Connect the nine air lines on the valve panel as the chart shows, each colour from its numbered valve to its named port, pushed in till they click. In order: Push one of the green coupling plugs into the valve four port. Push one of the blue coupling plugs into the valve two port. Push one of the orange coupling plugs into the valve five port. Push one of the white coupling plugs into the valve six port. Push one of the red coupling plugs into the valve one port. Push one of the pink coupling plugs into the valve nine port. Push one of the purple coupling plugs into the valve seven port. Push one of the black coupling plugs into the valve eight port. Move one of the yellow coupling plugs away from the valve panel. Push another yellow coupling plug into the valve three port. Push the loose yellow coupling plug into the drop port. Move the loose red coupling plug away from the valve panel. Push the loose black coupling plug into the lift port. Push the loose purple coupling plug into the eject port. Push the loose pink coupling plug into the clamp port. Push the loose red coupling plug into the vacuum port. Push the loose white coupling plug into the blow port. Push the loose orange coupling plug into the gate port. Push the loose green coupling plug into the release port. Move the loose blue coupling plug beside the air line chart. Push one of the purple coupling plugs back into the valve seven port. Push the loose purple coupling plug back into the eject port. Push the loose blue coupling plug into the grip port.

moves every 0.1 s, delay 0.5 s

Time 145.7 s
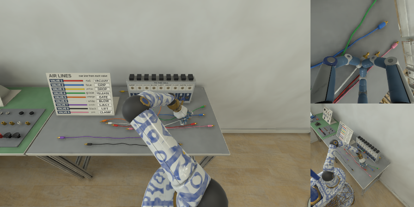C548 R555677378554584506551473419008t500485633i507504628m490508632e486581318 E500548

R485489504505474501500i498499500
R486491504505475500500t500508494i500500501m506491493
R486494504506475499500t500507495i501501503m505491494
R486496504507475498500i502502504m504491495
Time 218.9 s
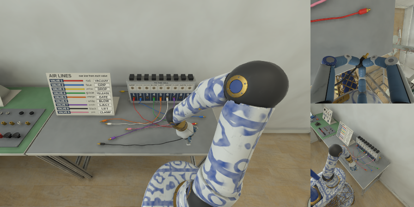C548 R553664338545589511575469442010t500484632i508505630m489506632e548540299 E500548

R494501535511477501500
R493502534512477500500e519508511
R493502535514477498500
R492502536515477498500
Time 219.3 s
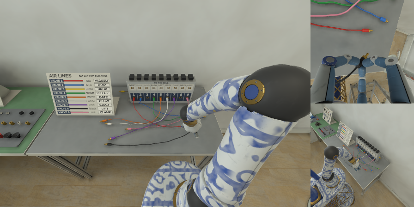C548 R558661349533590527592475471009t500484632i508505630m488506632e551536290 E500548

R492502538516478497500i498498500
R492503539516480496500
R492506543515482496500
R493510547512484496500
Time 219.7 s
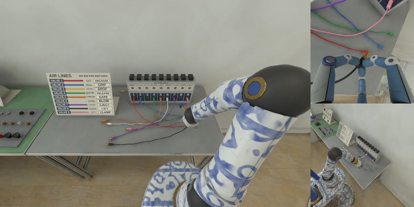C548 R556662364521585549597477500009t500485632i508505630m488506632e556539294 E500548

R495513547509489497500t500510492i499499501m512489487
R497514544505494499500
R497511537503497500500
R498506529e502516515
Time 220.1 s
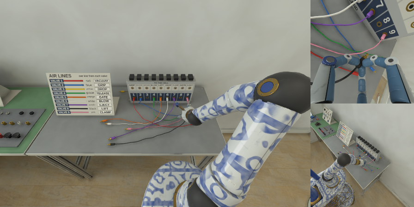C548 R553663380507572569592468523009t500485632i508505630m488506632e570547301 E500548

R499502517e501509508
Rt500510494i490495493m514493490e501503503
Rt500509495i492496494m512494492
Rt500508496i494497496m510495494
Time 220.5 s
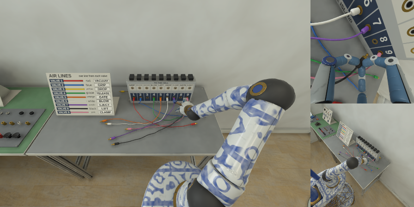C548 R551669399500565576587462533009t500484632i508505630m488506632e578560313 E500548

Rm511494493
hold
Ri497498500
hold
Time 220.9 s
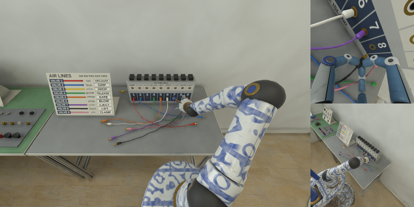C548 R551670405499564577586462533009t500485632i508504630m488506632e578564317 E500548

R499500501499501500500t500507496m509494493
R498500507498503500500i498499500
R498501512496506500500i499499501m508494494
R498501513496506500500t500506496
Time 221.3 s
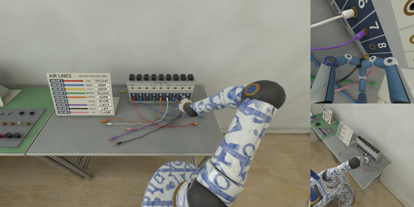C548 R551670405499564577587462533007t500485633i505503627m489507633e579564317 E500548

R498500512
R499499511t500505497i500500501m507495495
R500499510500501500500
R500498507503501500500i501500502m506495496
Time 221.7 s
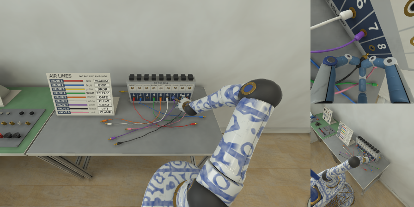C548 R550670407501566575587463531007t500485633i505503628m489507634e577564318 E500548

R500497505505500500500
R500498505
R500499506502500500500i500500501m507495495
R500499506
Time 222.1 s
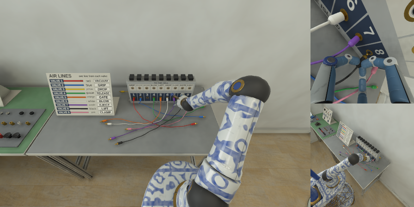C548 R550670412505568573589464528007t500485633i505503628m489507634e570564321 E500548

hold
Rt500506497
Ri499499500
R501500502501500500500t500507496i497498499m510494493
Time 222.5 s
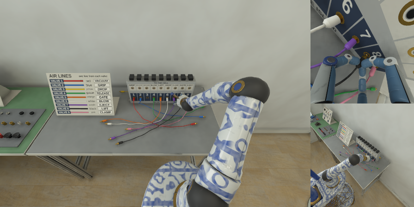C548 R550669414505565576589463526007t500485633i506503629m489507634e572565322 E500548

R501500502506500500500t500511493i493496495m515491488
R502500503510500500500t500514491i490494492m518489485
R502499504510500500500
R501499505508500500500i490494493
R501498506m518489484
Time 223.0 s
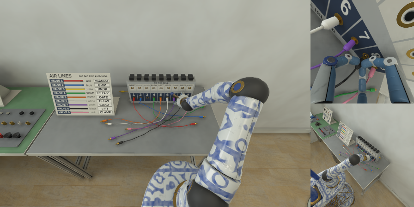C548 R550669415505564577589463526007t500485633i506503629m489507634e572566323 E500548

R501499507
hold
hold
hold
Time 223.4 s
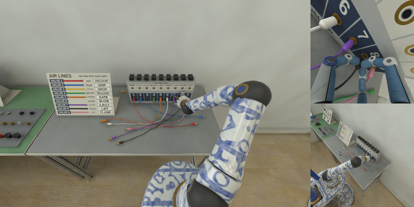C548 R550669415505557582589460522006t500485633i504502627m489507634e577570323 E500548

Rt500515489
R501498504t500513491i494497497m517491486
Rt500506495i502502502m508496493
R501499501t500499498i510506506m499501497
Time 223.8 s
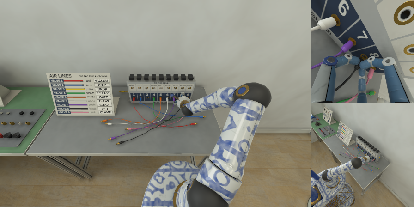C548 R550669416505554584589460521005t500485634i503501626m488506634e578572324 E500548

R501499499502500500500t500497498i513508506m496503498
R500502494507499500500t500497499i512507505m495503499
R500503489513498499500t500497500i506504502m495502500e522524500
R499504487516497499500i502501501
R499504487517497499500
R499504488517497499500m498501501
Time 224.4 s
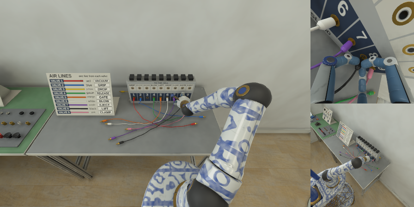C548 R550669416505553584589459521010t500484633i508504630m488507633e578571323 E500548

R499504488516497499500t500501500
R499502492511498499500
hold
Rm500500501
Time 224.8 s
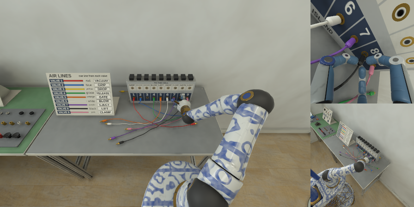C548 R550669412503538592588455516022t500481632i516509633m484509632e585579323 E500548

hold
Rt500502500i497499500m502499500
Rt500505500i495497500m505497500
hold
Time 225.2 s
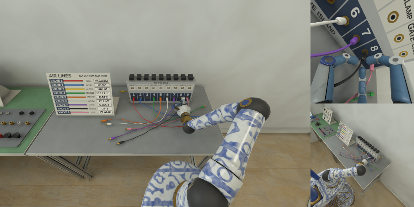C548 R549670408500522598587451511022t500481632i516509633m483510633e590590325 E500548

R500500500t500504500i495497499m505497499
Rt500504500i495497499m505497499
Rt500504500i496497500m505497500
Rt500504500i496498500m504497500
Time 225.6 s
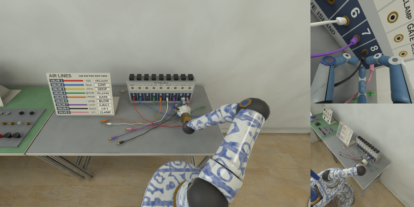C548 R550670408500521598587451511019t500483632i515509633m484510633e590590325 E500548

Rt500504500i496498500m504497500
Rt500505500i496498500m505497500
Rt500501500i495497500
Rt500500499i495497499m501499498
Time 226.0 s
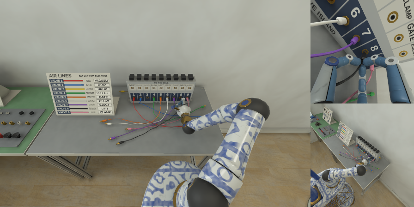C548 R550670408500521598587451511006t500489632i509505632m490506633e590590325 E500548

Rt500506496i494497495m507495494
Rt500515489i484491484m519489483
Rt500522482i476487471m527485470
Rt500523479i474485466m529484465
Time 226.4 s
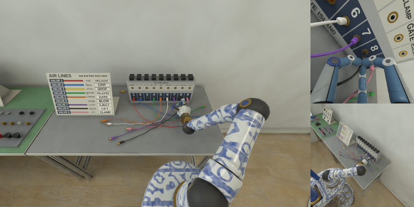C548 R549670408500521598587451511000t500491634i505503633m492505634e590590325 E500548

Rm529484466
hold
R500500504i474485467
R500500507
R500499509
R501499511
R501499513
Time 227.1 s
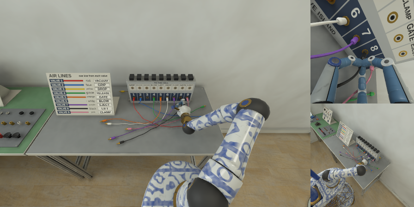C548 R549670408500521598587451511000t500493633i504502632m492504633e590590325 E500548

R501499514
R500499515
R500500515
hold
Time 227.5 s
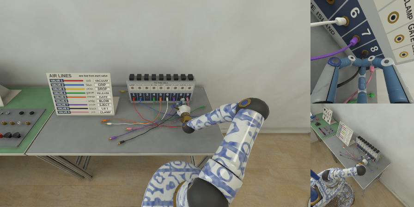C548 R549670410500521598587451511000t500493632i504502632m492504633e590590326 E500548

hold
R501500512
Rm529484467
R501500511t500522481i474485469m529484468
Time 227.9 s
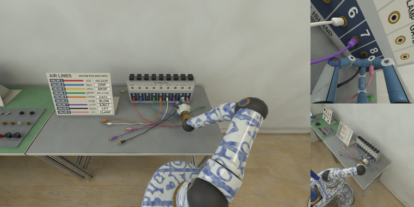C548 R549670412500521598587451511000t500493632i504502632m492504632e589590326 E500548

R501500507t500514487i482489479m521488478
R500500502t500498497i500500494m504498493
R500501500t500486502i514508501m490506500
R500501498t500484503i517510502m487508501
R500500496t500484504i516509504m486509504
R500498494t500495500i507504501m489507502
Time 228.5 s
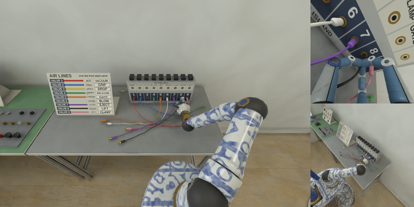C548 R549670412500521598587451511000t500493632i504502632m492504632e589590327 E500548

R500490489m493505501
R500481483m496503501
R501473472499500500500t500501500
R503470465498499498500m502498500
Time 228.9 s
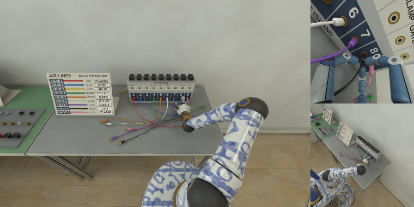C548 R549670410500521598586451511023t500479633i516509632m484509631e589590325 E500548

R510472464494497492500m504497499
R519478467488495484500i499500501m504497500e488442461
R524484471484493479500m503498500
R527487473482492477500m502499500
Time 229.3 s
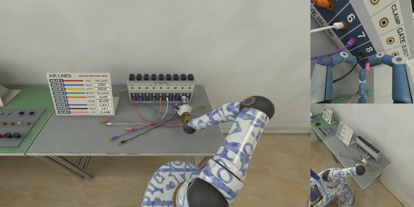C548 R549664405500521598587451511034t500476633i520512632m475515633e590586323 E500548

R528488475481492477500
R529488476481493477500
R530489475481493476500
R529490476482492476500
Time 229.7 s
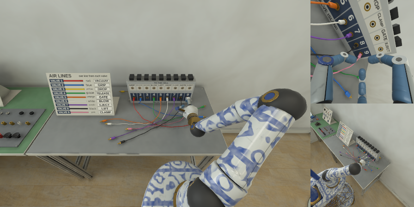C548 R555655390499533594578441521031t500477633i520512633m479512633e588566310 E500548

R529491476483490477500
R530492476483489479500
R531493476482488480500
R530494476481486481500
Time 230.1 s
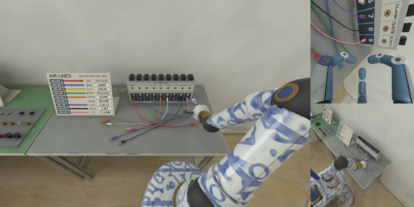C548 R567650379504555583552428546030t500477633i519512633m480512633e574545293 E500548

R531494475481486481500
R533494475480486482500
R532495475481484483500
R534496474482481485500
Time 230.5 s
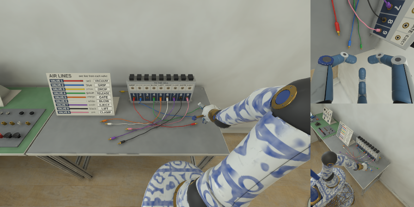C548 R579647369512571569521430568030t500477633i519512633m480512633e561536282 E500548

R534498473484478488500
R535499472486476491500
R535500472488474493500
R535501472489473494500
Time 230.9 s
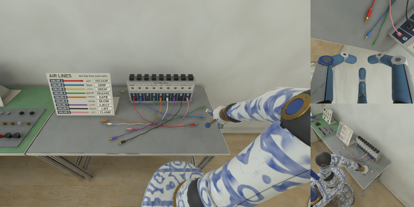C548 R591645358520583552488450586030t500477633i519512633m480512633e559534275 E500548

R535503472489473494500
R535505472489473495500
R534508472489473496500
R535512471490472496500
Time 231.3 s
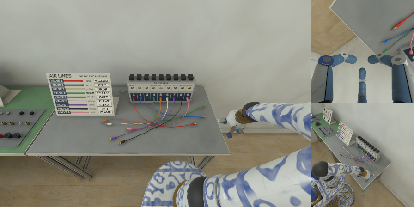C548 R605645346519590539454473584030t500477633i519512633m480512633e570537264 E500548

R535515472491472497500
R534516473492472498500
R532516473492473498500
R529515475492475498500
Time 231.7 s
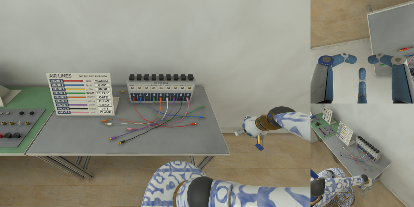C548 R619647334511595531422489562030t500477633i519512633m480512633e587546249 E500548

R524512481493480498500
R517509487495486499500
R509505493497492499500
R503502497499497499500
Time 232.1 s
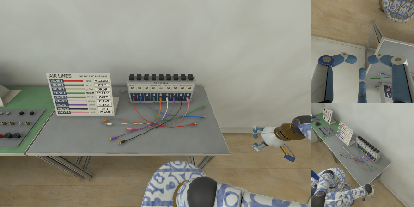C548 R633653322503597522404497527030t500477633i519512633m480512633e599560240 E500548

hold
hold
E498500
E482500
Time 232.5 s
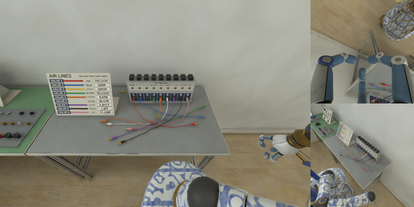C548 R642658314499599514400499500030t500477633i519512633m480512633e605569238 E500548

E453500
E418500
E390500
E377500
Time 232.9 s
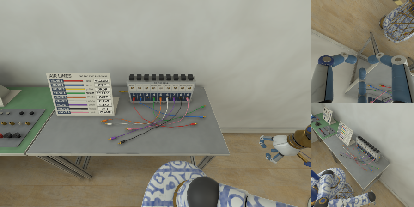C548 R642658313500599514400500499030t500477633i519512633m480512633e606569238 E500548

E383500
E408500
E443500
hold
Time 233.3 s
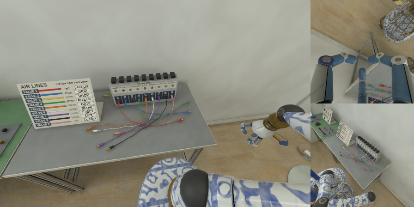C548 R623658341497599514402500479030t500477633i519512633m480512633e602569259 E488548

hold
hold
hold
hold
